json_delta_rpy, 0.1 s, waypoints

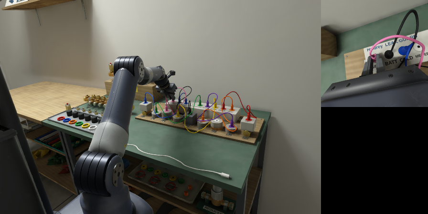R 777 176 949, 60 0 -80, 0 -100 0, 12. Base. Camera -235 -432 1362, 77 53 -37, 54 -84 -8

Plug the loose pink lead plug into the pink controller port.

{"arm": {"position": {"x": 0.0, "y": -0.2, "z": -10.8}, "rotation": {"roll": 0.0, "pitch": 0.2, "yaw": 0.0}, "grip": 0.00}, "base": {"forward": 0.2, "left": -0.2, "turn_left": 0.0}}
